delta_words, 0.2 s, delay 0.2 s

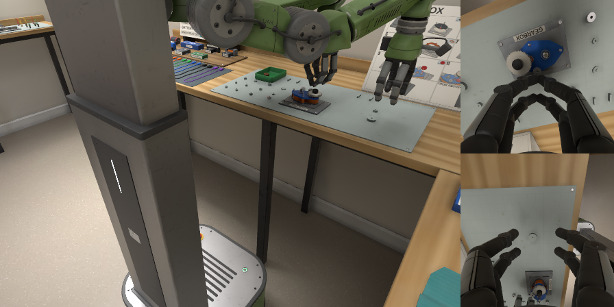R 413 296 716, 0 100 0, -65 0 -76, 59, tips 18 -38 147, 18 38 146, -18 38 146, -18 -38 147. L 273 325 898, 0 100 0, -51 0 86, 0, tips 19 6 147, 18 -5 146, -18 -6 146, -18 5 147. Base. Camera 1246, -1 55 83, 100 2 0

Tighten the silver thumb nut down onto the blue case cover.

R right 0 open 1t500501500i500500500m500501500r500499500 L left 17 away 3 ccw 42t499496498i500505498m500505498r500496498
